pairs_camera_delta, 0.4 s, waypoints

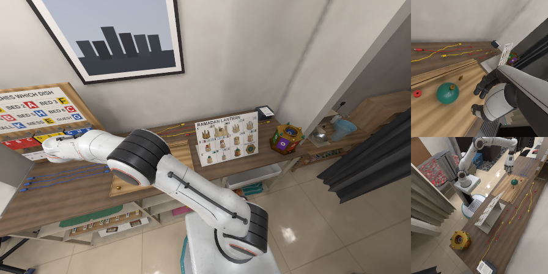R -406 141 741, 2 67 74, 81 -45 38, 26, tips 21 43 177, 34 90 178, 9 90 178, -14 57 94, -31 55 84. Base. Head -15 48. Camera 1596, 0 -67 -74

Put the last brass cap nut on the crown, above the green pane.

position x=-101 y=+132 z=+20 rotation rx=-0.2 ry=+0.5 rz=+1.4 grip=+1 thumb thumb_x=+0 thumb_y=+0 thumb_z=+0 ring ring_x=+0 ring_y=+0 ring_z=+0 little little_x=+0 little_y=+0 little_z=+0 | base forward=+0 left=+0 turn_left=+0.0 | head pan=-0.1 tilt=+0.0
